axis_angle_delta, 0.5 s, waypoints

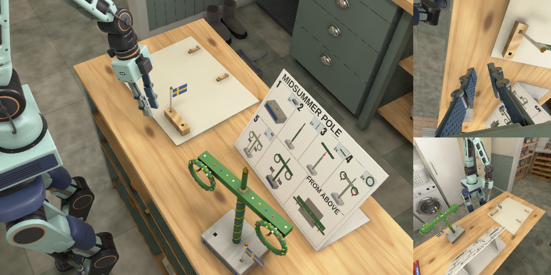R 384 -53 180, 13 -25 -96, 82 57 -4, 26. Base. Camera 86 -903 1168, 31 53 -79, 87 -49 1

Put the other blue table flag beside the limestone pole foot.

position: 6.3 9.0 -3.2; rotation: -0.65 -0.28 -0.70 17.6
base: 0.0 0.0 -0.1
